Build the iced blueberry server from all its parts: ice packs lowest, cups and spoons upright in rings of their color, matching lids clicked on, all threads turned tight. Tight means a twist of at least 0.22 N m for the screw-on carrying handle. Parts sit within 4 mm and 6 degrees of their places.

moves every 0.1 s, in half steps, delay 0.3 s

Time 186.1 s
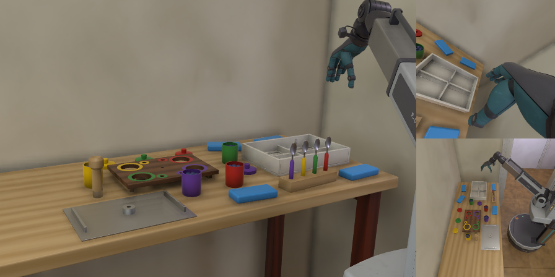C515 R601550600500600500469500595093t515490622i521603619m504605623r487605619l472601598e613511553

hold
R499498502
R499488502e500488500
R502476501e500476500
R502466501e500466500
R501458503e502458501
R499452502e499452502
R500452500e500452500
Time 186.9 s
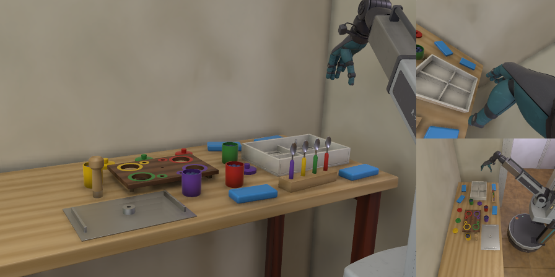C515 R601546600500600500469500595093t515490622i521603619m504605623r487605619l472601598e614506552

R500454500e500454500
R501454503e502454501
R501458503e499458502
R499458502e500458500
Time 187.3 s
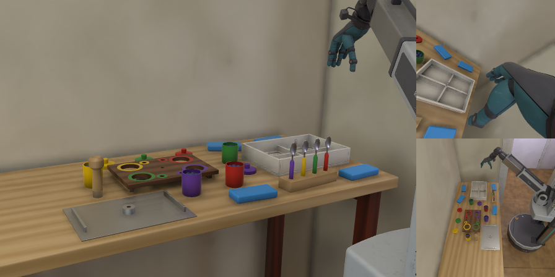C515 R601536600500600500469500595093t515490622i521603619m504605623r487605619l472601598e613495552

R499460502e500460500
R502468501e500466500
R502464501e500462500
R499456502e500456500
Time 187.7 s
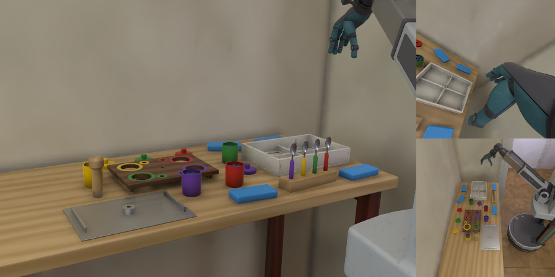C515 R600526600500600500469500595093t515490622i521603619m504605623r487605619l472601598e613486553

R499458502e500458500
R501464503e499462502
R502464501e500462500
R502460501e500458500
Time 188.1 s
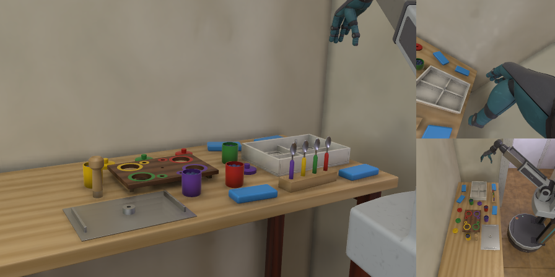C515 R600516600500600500469500595093t515490622i521603619m504605623r487605619l472601598e613477553

R499462502e500460500
R499470502e500468500
R499484502
R501494503
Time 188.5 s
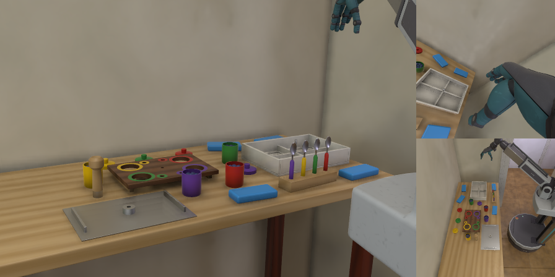C515 R601508600500600500469500595093t515490622i521603619m504605623r487605619l472601598e613468553

hold
hold
hold
hold
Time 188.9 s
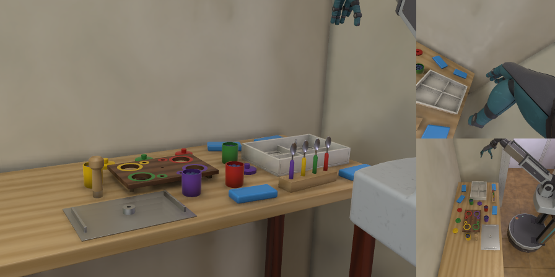C515 R601506600500600500469500595093t515490622i521603619m504605623r487605619l472601598e613466553

Rm500498500
Ri498500500m500480500r500490503l500497501
Ri496500500m500457492r500466500l501481506
Ri495500499m502440473r502438482l505453501
Rm502453468r503440465l509438479
Rm502474476r504459459l509451471
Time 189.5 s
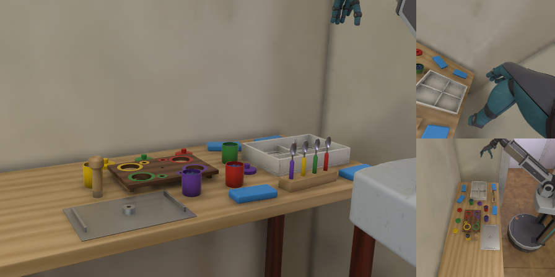C515 R601505600500600500469500595093t515490622i520603619m504595623r487601621l472600599e613466553

Ri499500500r503484472l507474471
Rm501496492l503493485
R500502500t500501500r500499495l502498492
R505524496500498500500t500504500i500497501m500498495
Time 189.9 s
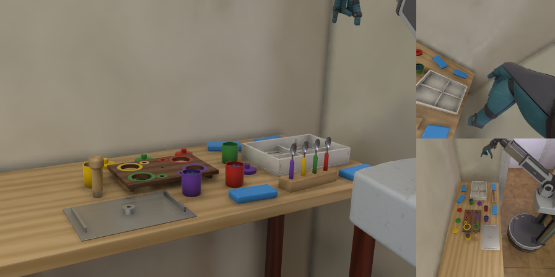C515 R601505600500600500469500595066t515490622i516603619m506540593r491534587l480536582e613466553

R509554489498496499500t500508500i500493502
R512576484497494498500t500510500i500491503r500500499l501500500
R514590480496494500500t500511500i500491502
R515594479497494501500t500505500i500493502
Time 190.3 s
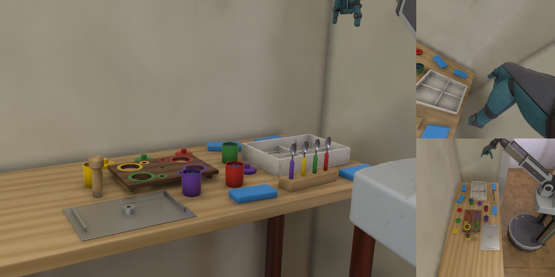C515 R601509599500600500468501595062t515492622i516602619m506537587r491532579l481532571e614471551

R515594479498492499500t500504500i500498501
R514594480497492498500
R513594482497494498500t500501500i499500500
R513594482498494499500t500509500i500491501m500499498r500499497l501500498
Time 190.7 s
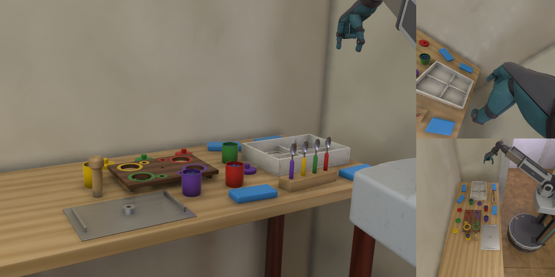C515 R604529594501600497463503593046t515503622i516592622m506537587r491532579l482532571e618488547

R514594480498494499500t500501500i500498500m501500500r500500499l501500500
R514594480497494498500t500505500i500494501m500500499l501500500
R513594482497492498500t500498500i500502500m500500501
R513594482497492498500t500497500i500502500
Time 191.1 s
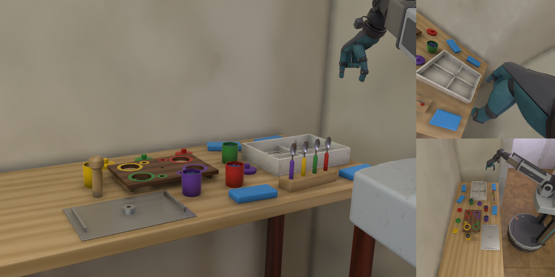C515 R607550590502600496459505591040t515507622i515588622m506536586r491531578l482532570e621506543

R514596480498494499500m500500501
R514594480498494499500
R513594482497494498500
R512594484497494498500
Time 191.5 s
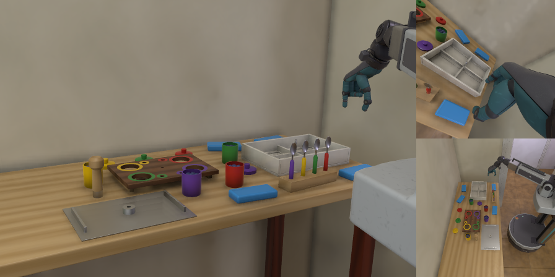C515 R610571585503600493454507588041t515506622i516589622m506536587r491532578l482532570e624523540

R510594483498494499500
R510584483498494499500
R510570487
R506542494498498499500
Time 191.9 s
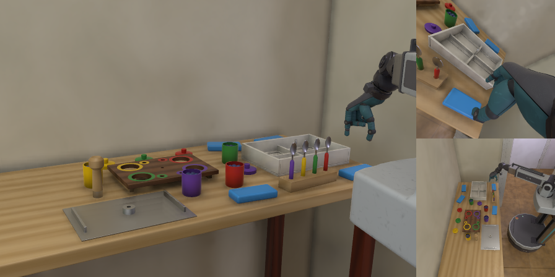C515 R613592581505600492450509586043t515505622i516590622m506536587r491532578l482532570e626540538

R501516498
R500502500
hold
hold
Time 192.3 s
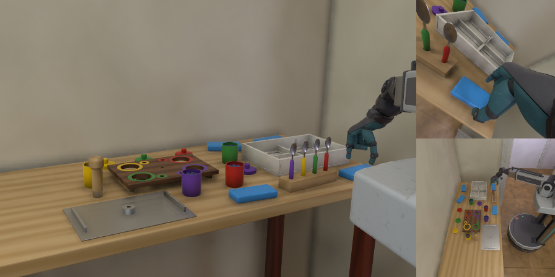C515 R615605578505599491447511584043t515505622i516590622m506536587r491532578l482532570e627548537

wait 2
R500500504
hold
R499500502
hold
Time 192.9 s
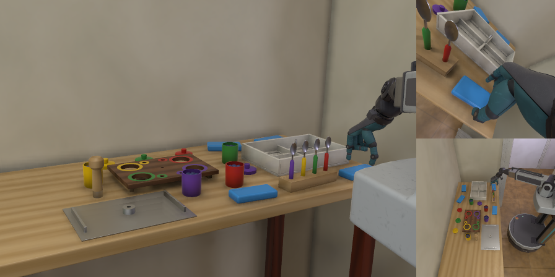C515 R615605578506599491447511584043t515505622i516590622m506536587r491532578l482532570e627548537

hold
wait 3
R500518500
R498534499t500502500i500498500
R499536502t500506500i500495501
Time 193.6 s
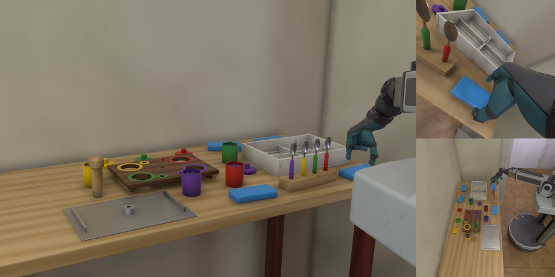C515 R615605578506599491447511584043t515505622i516590622m506536587r491532578l482532570e627547537

R499530502
R500518500t500503500
Ri500496500
Ri500495500
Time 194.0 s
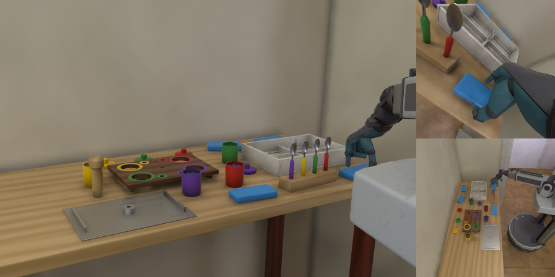C515 R614612578505599491447511584037t515509622i516586623m506536587r491532578l482532570e627553537

Rt500501500i500495500
Rt500503500i499494500
Rt500504500i499493500
Rt500502500i500498500
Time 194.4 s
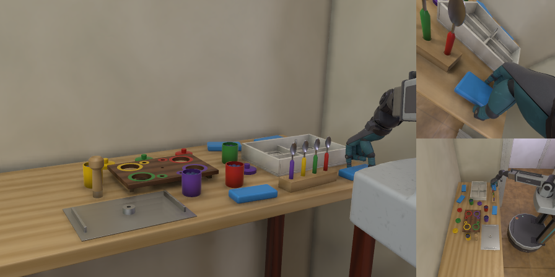C515 R614613578506599491447511584033t515510622i516581623m506536587r491532578l482532570e627554537

Rt500505499i500494500m500500499
Rt500512498i501488499m500498496r500499496l501500497
Rt501516498i502483499l502499496
Rm500498496r500499496
Rt501516497i502482498m500498496r500499496l502499496
R498496503m500498496r500499496l501499496
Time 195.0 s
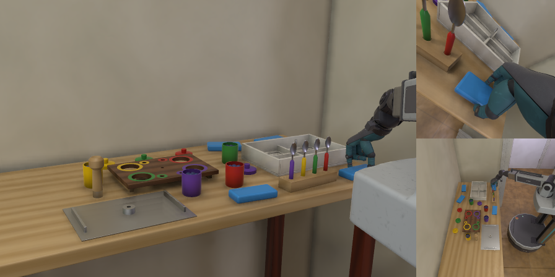C515 R614613578505599491447511584029t515512622i515579623m506535584r491531576l482532568e627554537

R494474510m500499496r500499496
R488448521498500499500m500499496r500499496l501500496
R474436540495500497500m501499496r500499496
R460438560493502496500t500515498m501499496r500499496l501500497
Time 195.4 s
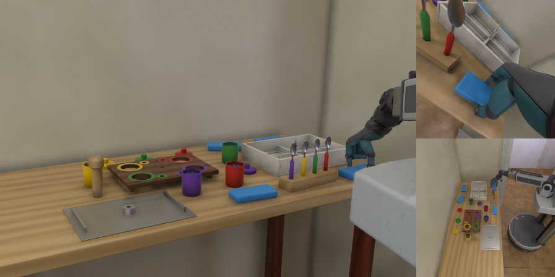C515 R614610579505599491447511584028t515513622i516579623m506533579r491530572l483530563e627552537

R452448574493504496500m500499496r500499496l500500498
R449460579493504496500
R447478583493504496500m500500497r500500496l500501498
R445492582493504496500
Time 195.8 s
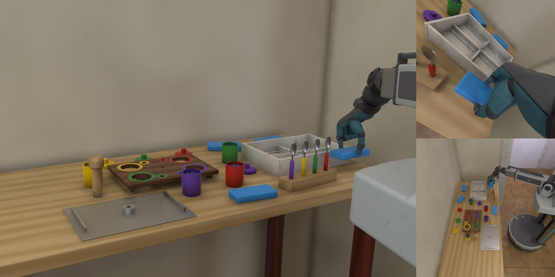C515 R605596592509599486449517585027t515513622i516579623m507532574r492528568l483530559e619541551

R454504570493502496500
R467512552497502498500t501516497m500501498r500500497
R481510528
R495502509500500500500
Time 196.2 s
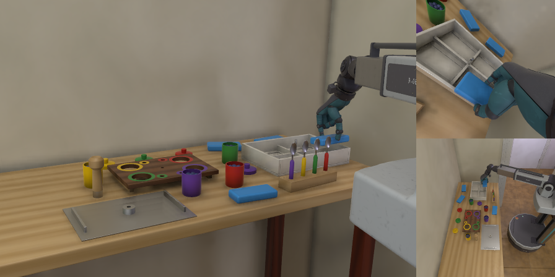C515 R594595608512597480452523584027t515513622i516579623m507532572r492529565l483531557e608538570

hold
hold
R500500500
hold
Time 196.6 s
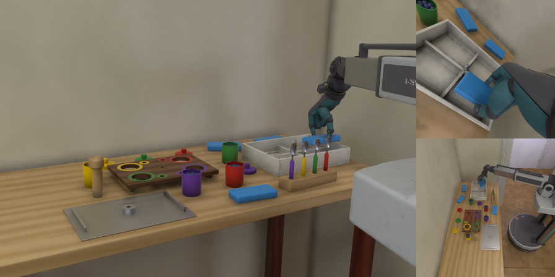C515 R593596610512597479452524585028t515513622i516579623m507532570r492528564l483531556e605539574

R500500500
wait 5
R503516499500502500500
R504536498500504500500
R504546498
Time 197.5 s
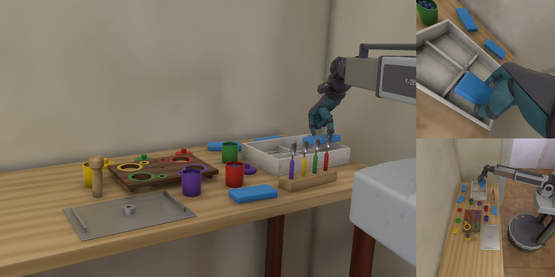C515 R592596610512597480452524585028t515513622i516579623m507532570r492528564l483531556e605539574

R503548499
R500542500
R499532502
R500518500
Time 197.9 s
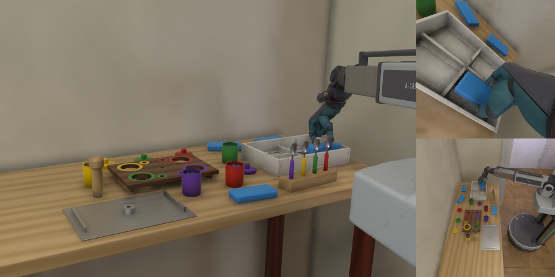C515 R593606610511597479454524585028t515513622i516579623m507532570r492528564l483531556e606547573

hold
hold
R501504503t502512498i501487499
R501504503498502499500t500504500i500496500r500500499
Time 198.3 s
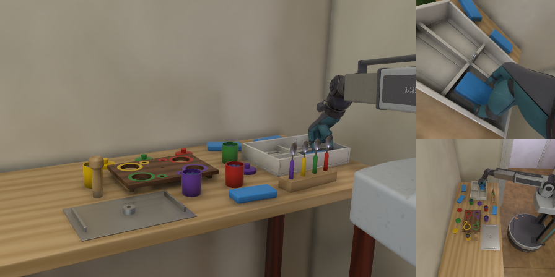C515 R593610609511597480454523586028t515512622i515578623m507532570r492528564l483531556e606551573

Rt499500500i500501500r500499500
Rt499499500r499500500
Ri500502500r500500499
Rt500500499i500503500r500501500
Rt500498499i500506500
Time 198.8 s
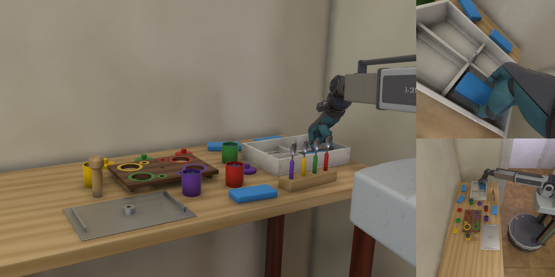C515 R593610610511597480454523586030t515510623i516578623m507532570r492528565l483531556e606551573

Rt500497499i500507500
Ri500508500r500500499
Rt499495499i499509499
R500490500i499509499m500500504r500500503l500500503
R500468500t500501500i500501500m499504516r499502512l499501514
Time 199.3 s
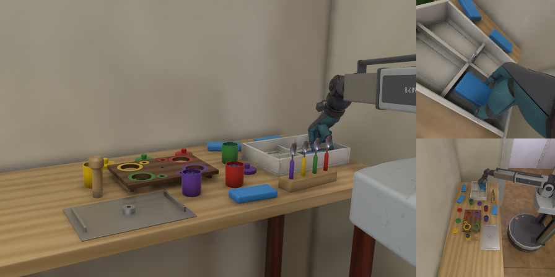C515 R593610610511597479455524586029t515511622i516578623m507532570r492529565l483531557e605550574

R502454501t500509500i500493500m499502512r499502509l500501511
R502450501t501515499i501487500m500501505r500501502l501500504
R500450500t500509499i500492500m500500499r500500498l501500500
R500450500t500497500i500506500m500501501r500500499l500500502
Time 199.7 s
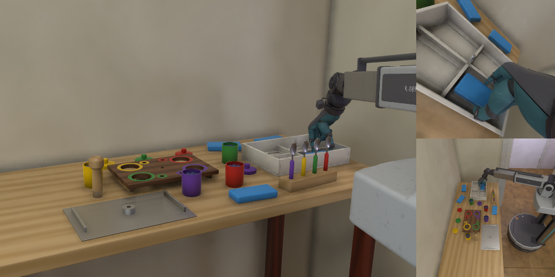C515 R593605610511597479455524586033t515509622i515582623m507534579r492529572l482531564e605545573

R500464500t499486501i499517499m500501504r500501503l500500502
Rt500485501i500518499m500501505l500501502
Ri500511499m500501503r500501503l500501502
Ri500505499m500501502l500501502
